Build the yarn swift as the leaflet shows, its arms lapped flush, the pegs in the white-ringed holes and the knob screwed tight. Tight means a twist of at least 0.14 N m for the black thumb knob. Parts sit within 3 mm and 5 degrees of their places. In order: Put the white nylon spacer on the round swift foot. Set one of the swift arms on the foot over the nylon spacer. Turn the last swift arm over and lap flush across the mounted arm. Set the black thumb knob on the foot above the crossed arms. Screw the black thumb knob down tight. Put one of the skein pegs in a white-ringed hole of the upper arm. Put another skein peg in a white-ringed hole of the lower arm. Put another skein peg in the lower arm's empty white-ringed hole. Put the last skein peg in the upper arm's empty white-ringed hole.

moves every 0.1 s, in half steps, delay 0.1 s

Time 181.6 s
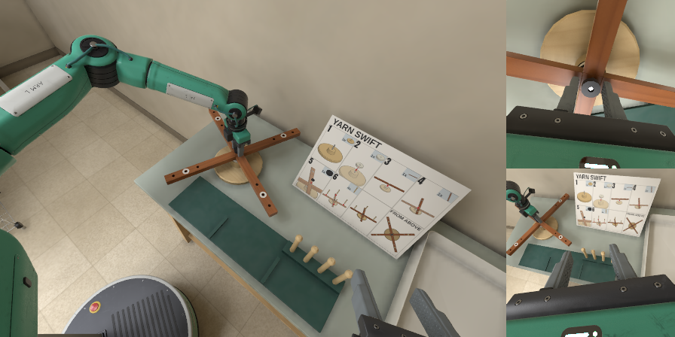C555 R543572261523564573595500470056e514615173 L492672391501600499558498419035e403584390

L498496499500386500500
L496498498500388500500e512492495
L496498498499394502500
L501498498499424502500
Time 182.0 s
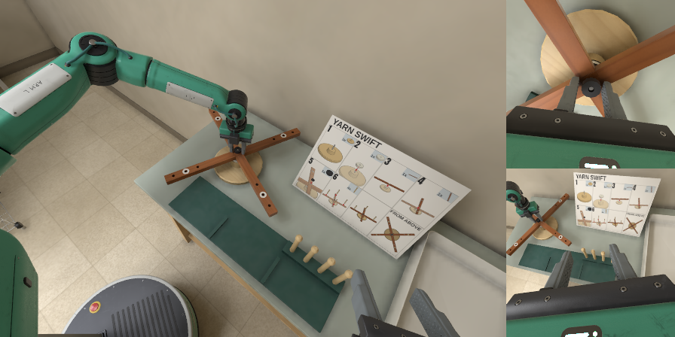C555 R543572261523564573595500470056e514615173 L492672391501600499599499489035e403582390

L500498500500458500465
L498498499500484500500
hold
hold
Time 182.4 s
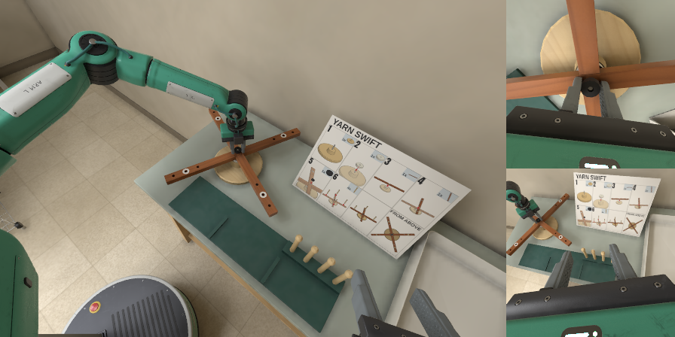C555 R543572261523564573595500470056e514615173 L492672391501600499598499517027e404581389

L498498499500508500500
L498498499500548500500
L498498499501590498500
L498498499501610498500e503508499
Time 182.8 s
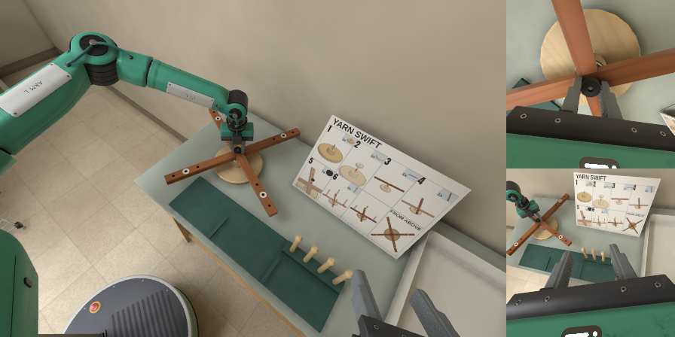C555 R543572261523564573595500470056e514615173 L492672391501600499600499493027e404582389

L498498499501616498500
L498498499501616498500
L498498499501614498500
L498498499499614497500
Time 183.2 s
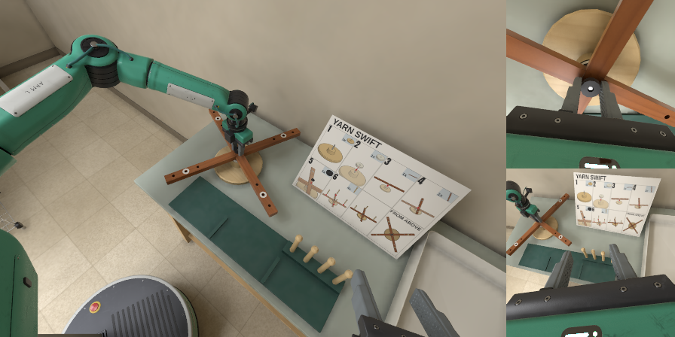C555 R543572261523564573595500470056e514615173 L492672391500600499560499420027e404584390

L498498499499614497500
L498498499499616497500e503510499
L498498499499616497500
L498498499499616497500
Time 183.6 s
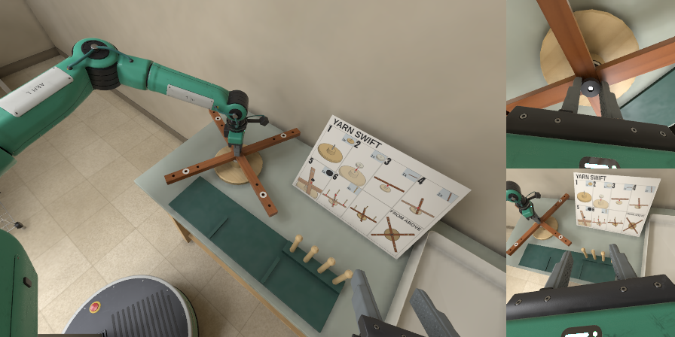C555 R543572261523564573595500470056e514615173 L492672391500600499479499402027e403586390

L498498499499614497500
L498498499499616497500e505508498
L498498499501616498500
L498498499501614498500
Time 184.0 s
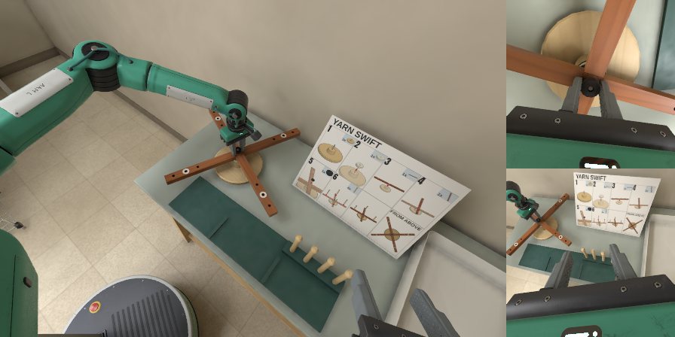C555 R543572261523564573595500470056e514615173 L492672391501600499412500452027e402588391

L498498499501614498500
L498498499501614498500
L498498499499616497500e505508498
L498498499499614497500
